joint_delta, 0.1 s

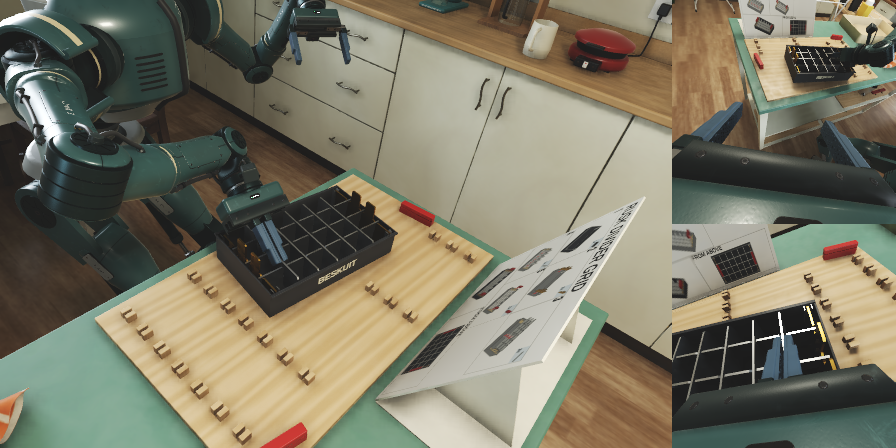R joints 95 46 -117 131 -147 101 125, 453 -260 71, 66 -47 -59, -58 -81 0, 2. L joints 18 45 25 130 -84 97 -15, 377 256 228, 46 -69 -56, -83 -55 0, 110. Torso joints 293. Base. Camera 625 -815 633, -11 77 -63, 96 24 12

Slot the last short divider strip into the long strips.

R493498497497494499504498
